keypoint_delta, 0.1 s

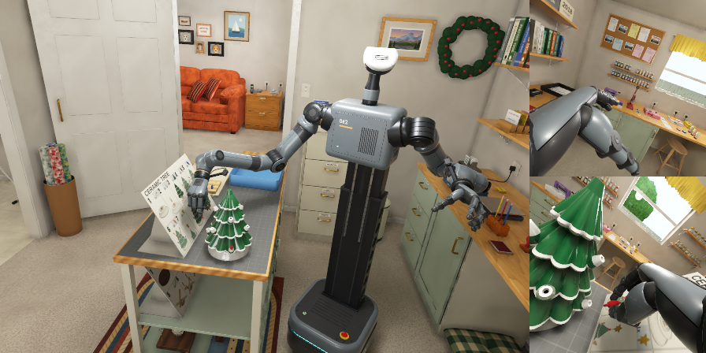R -224 702 1179, -1 97 -23, -19 -23 -95, 1, tips 16 33 123, 24 56 125, 6 45 65, -13 42 58. L 606 498 898, -75 46 -48, -43 22 88, 96, tips 17 13 122, 29 -106 123, 6 -107 125, -18 -107 121. Base. Camera 836, 2 41 91, 100 -5 0

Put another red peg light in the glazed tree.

R508518490501499494503501502t503507498i499493497m500500500r500500500 L500500501 B500500500
